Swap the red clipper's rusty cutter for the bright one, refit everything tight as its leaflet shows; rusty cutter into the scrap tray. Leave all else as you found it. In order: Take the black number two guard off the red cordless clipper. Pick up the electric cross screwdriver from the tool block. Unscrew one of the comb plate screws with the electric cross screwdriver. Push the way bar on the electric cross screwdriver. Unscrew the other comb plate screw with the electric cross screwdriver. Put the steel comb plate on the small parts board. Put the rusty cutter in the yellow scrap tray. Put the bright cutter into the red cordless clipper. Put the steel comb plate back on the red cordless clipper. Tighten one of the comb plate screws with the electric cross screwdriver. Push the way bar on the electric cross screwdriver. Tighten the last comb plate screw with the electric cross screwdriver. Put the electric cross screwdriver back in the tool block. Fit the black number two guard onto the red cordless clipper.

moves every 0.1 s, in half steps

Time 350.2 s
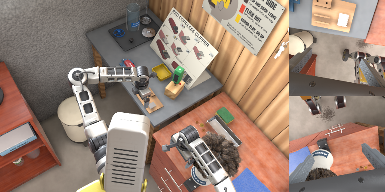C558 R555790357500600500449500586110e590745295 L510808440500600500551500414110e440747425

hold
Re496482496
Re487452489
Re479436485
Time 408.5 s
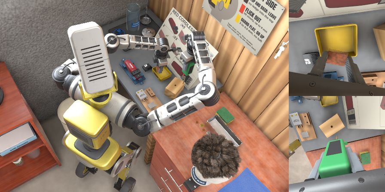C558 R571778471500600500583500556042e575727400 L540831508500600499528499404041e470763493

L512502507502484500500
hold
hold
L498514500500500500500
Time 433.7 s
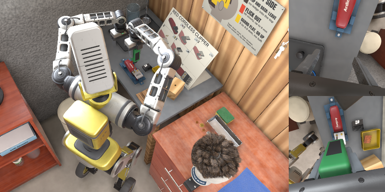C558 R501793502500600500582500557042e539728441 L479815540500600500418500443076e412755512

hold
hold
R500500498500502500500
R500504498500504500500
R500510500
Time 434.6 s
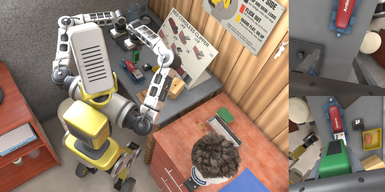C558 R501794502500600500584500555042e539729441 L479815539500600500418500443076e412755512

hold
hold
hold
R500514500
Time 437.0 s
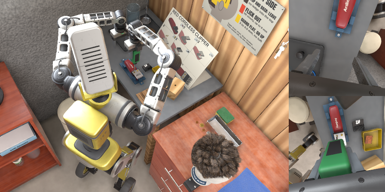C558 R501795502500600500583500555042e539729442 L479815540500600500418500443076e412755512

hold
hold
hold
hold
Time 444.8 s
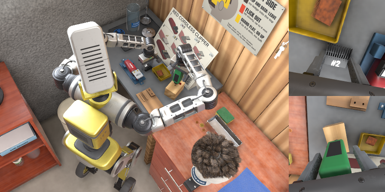C558 R562806477500600500419500559072e581747408 L521845521500600500419500441051e453771505

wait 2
L500498500
R500484500 L500484500
R500464498 L500464500
R500438498 L500442498
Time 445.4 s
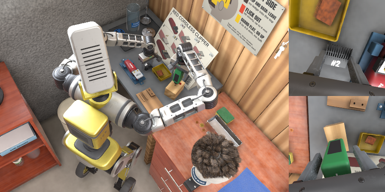C558 R562802477500600500419500559072e581746407 L521841521500600500419500441051e452769505

R500416500 L498428496
R498410500 L487438481500502500500
R496416496 L476458459500504500500e469466514
R485440479 L466478438500504500500e459470514
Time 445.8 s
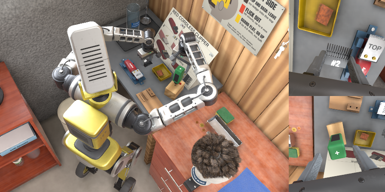C558 R562783476500600500419500559072e579739407 L518828516500600500418500442051e447761508

R470466460 L457492422498504500500e455480515
R454484441 L457504422498506500500e461492512
R446490429 L462510432e474496507
R452494437e506492460 L473520453498502502500e486502503
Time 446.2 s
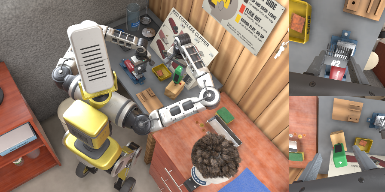C558 R552778464500600500419500559072e580736399 L509828500501600500417501445051e439758510

R465496454e502492472 L489526479
R481500475 L498522494
L500510498500502500500
hold
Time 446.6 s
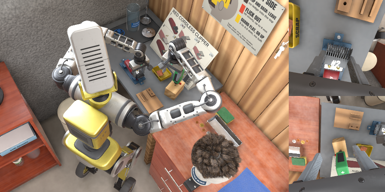C558 R548778458500600500419500559072e581735395 L507832497500600500416500446051e439760510

R500500500
hold
L500500500500498500500
L500502500500496500500
L500502500500496500500
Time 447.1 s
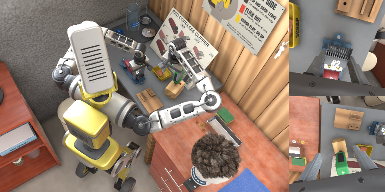C558 R547778458500600500419500559072e581735395 L507832497500600500417500445051e439760510

L502504500500496500500
L502506500500496500500
L500510500
L500514500
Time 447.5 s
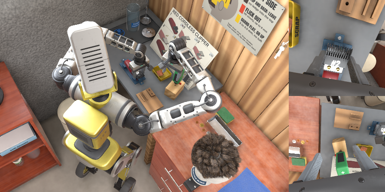C558 R548778458500600500419500559072e581735395 L508834497500600500418500443051e439761510

L500516500
L500520500
L500524500
L498526500
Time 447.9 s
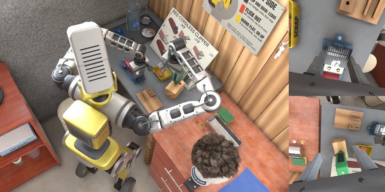C558 R547778457500600500419500559072e581735395 L508834497500600500418500443051e439761510

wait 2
L500514500
L500504500500500500517
L500502498
hold
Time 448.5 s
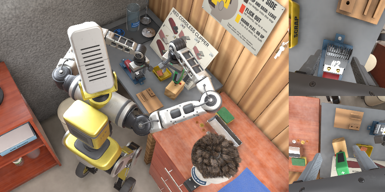C558 R548778458500600500419500559072e581735395 L508835497500600500418500443068e439762510

L500498500
L500494500
L500474500
L498448502
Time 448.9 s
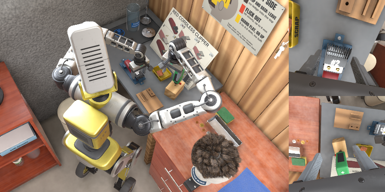C558 R548778458500600500419500559072e581735395 L508832497500600500418500443068e439760510

L495420510e484456499
L489408519e476452499
L485420521e474462500
L483444523e478474499
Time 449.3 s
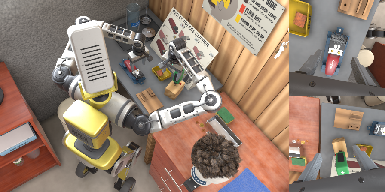C558 R547778458500600500419500559072e581735395 L505814500501600500418500443068e434751510

L489472515e488484499
L496492506e496496500
hold
hold
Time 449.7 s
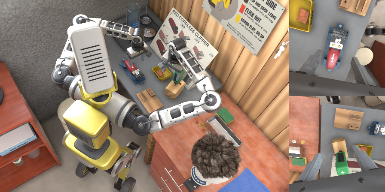C558 R548778458500600500419500559072e581735395 L504810502500600500418500443068e432750510

hold
hold
hold
hold
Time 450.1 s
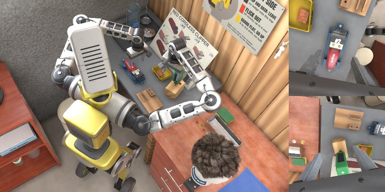C558 R548778458500600500419500559072e581735395 L504811502500600500418500443068e432750510

hold
hold
hold
hold
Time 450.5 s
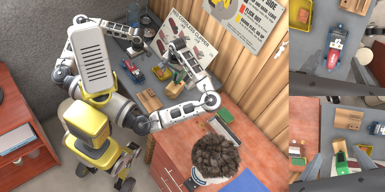C558 R548778458500600500419500559072e581735395 L504811502500600500418500443068e433750510

done
